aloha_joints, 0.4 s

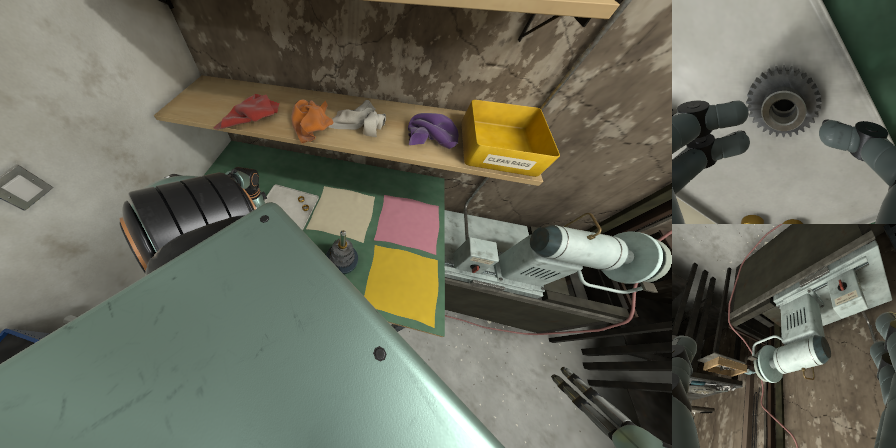R joints -27 76 141 32 -62 -32, 418 -327 1102, 57 1 -82, 0 100 1, 126, tips 0 -75 146, 12 74 147, -12 74 147. L joints -18 55 53 72 -55 -135, 228 677 825, 0 0 -100, 15 99 0, 46, tips 0 32 130, 12 -31 130, -12 -31 131. Torso joints 881. Base. Head 49 57. Camera 97 53 1629, 36 40 -84, 75 -66 0
[-0.316, 0.965, 0.927, 1.262, -0.958, -2.364, 0.36, 0.000, 0.032, 0.130, 0.012, -0.031, 0.130, -0.012, -0.031, 0.131, -0.472, 1.321, 2.459, 0.554, -1.081, -0.556, 1.00, 0.000, -0.075, 0.146, 0.012, 0.074, 0.147, -0.012, 0.074, 0.147, 0.881, 0.000, 0.000, 0.000, 0.848, 1.001]

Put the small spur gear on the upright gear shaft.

[-0.234, 0.910, 0.828, 1.216, -0.956, -2.420, 0.34, 0.000, 0.031, 0.131, 0.012, -0.029, 0.131, -0.012, -0.029, 0.131, -0.473, 1.321, 2.459, 0.553, -1.080, -0.557, 1.00, 0.000, -0.075, 0.146, 0.012, 0.074, 0.147, -0.012, 0.074, 0.147, 0.881, 0.000, 0.000, 0.000, 0.847, 1.001]
